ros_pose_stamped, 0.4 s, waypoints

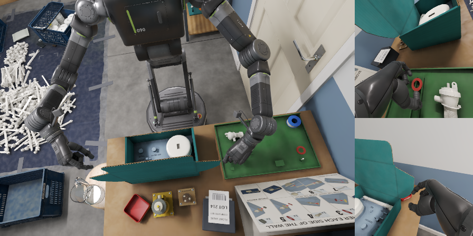R 569 -283 1060, 15 59 -79, 98 3 20, 5, tips 15 38 124, 21 80 126, 5 36 72, -9 33 67, -20 34 62. L 579 276 870, 0 0 -100, -58 81 0, 29, tips 16 -17 107, 16 -77 107, 6 -44 74, -10 -40 66, -22 -39 60. Base. Camera 790 110 1776, -43 -6 -90, 10 99 -11
right_pose: {position: {x: 0.5694, y: -0.2828, z: 1.0604}, orientation: {x: -0.637, y: -0.701, z: -0.283, w: 0.151}}
right_gripper: {position: 0.0047}
right_thumb: {thumb_x: 0.0152, thumb_y: 0.0380, thumb_z: 0.1244}
right_index: {index_x: 0.0214, index_y: 0.0797, index_z: 0.1257}
right_middle: {middle_x: 0.0053, middle_y: 0.0356, middle_z: 0.0722}
right_ring: {ring_x: -0.0093, ring_y: 0.0328, ring_z: 0.0670}
right_little: {little_x: -0.0196, little_y: 0.0335, little_z: 0.0625}
left_pose: {position: {x: 0.5794, y: 0.2755, z: 0.8701}, orientation: {x: 0.305, y: -0.952, z: 0.002, w: 0.000}}
left_gripper: {position: 0.0291}
left_thumb: {thumb_x: 0.0162, thumb_y: -0.0165, thumb_z: 0.1068}
left_index: {index_x: 0.0161, index_y: -0.0774, index_z: 0.1074}
left_middle: {middle_x: 0.0059, middle_y: -0.0437, middle_z: 0.0745}
left_ring: {ring_x: -0.0102, ring_y: -0.0400, ring_z: 0.0664}
left_little: {little_x: -0.0218, little_y: -0.0387, little_z: 0.0596}
base: {forward: 0.0000, left: 0.0000, turn_left: 0.000}

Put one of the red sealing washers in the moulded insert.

right_pose: {position: {x: 0.5693, y: -0.2828, z: 1.0604}, orientation: {x: -0.637, y: -0.701, z: -0.283, w: 0.150}}
right_thumb: {thumb_x: 0.0152, thumb_y: 0.0382, thumb_z: 0.1243}
right_index: {index_x: 0.0215, index_y: 0.0796, index_z: 0.1263}
right_middle: {middle_x: 0.0053, middle_y: 0.0353, middle_z: 0.0725}
right_ring: {ring_x: -0.0088, ring_y: 0.0323, ring_z: 0.0679}
right_little: {little_x: -0.0182, little_y: 0.0335, little_z: 0.0627}
left_pose: {position: {x: 0.5776, y: 0.2750, z: 0.8539}, orientation: {x: 0.305, y: -0.952, z: -0.003, w: 0.001}}
left_gripper: {position: 0.0276}
left_thumb: {thumb_x: 0.0163, thumb_y: -0.0172, thumb_z: 0.1068}
left_index: {index_x: 0.0161, index_y: -0.0767, index_z: 0.1074}
left_middle: {middle_x: 0.0064, middle_y: -0.0438, middle_z: 0.0742}
left_ring: {ring_x: -0.0102, ring_y: -0.0400, ring_z: 0.0659}
left_little: {little_x: -0.0215, little_y: -0.0387, little_z: 0.0595}
base: {forward: 0.0000, left: 0.0001, turn_left: 0.000}
